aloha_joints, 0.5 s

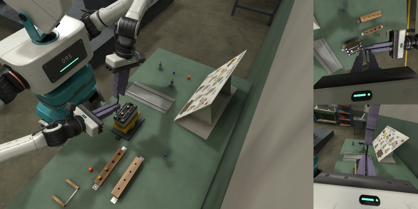R joints 104 64 -113 129 -31 18 -64, 390 -19 228, 16 93 -34, 98 -17 0, 5. L joints 125 28 -100 98 -48 76 57, 394 8 287, -6 -34 -94, -17 -92 34, 22. Torso joints 372. Base. Camera 781 -351 882, -31 52 -80, 86 52 1
[2.180, 0.481, -1.743, 1.712, -0.837, 1.322, 0.995, 0.17, 1.824, 1.121, -1.969, 2.249, -0.547, 0.313, -1.123, 0.04, 0.372, 0.000, 0.000, 0.000]

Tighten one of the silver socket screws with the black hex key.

[2.134, 0.462, -1.772, 1.761, -0.891, 1.240, 1.026, 0.17, 1.824, 1.121, -1.968, 2.249, -0.547, 0.313, -1.123, 0.00, 0.372, 0.000, 0.000, 0.000]
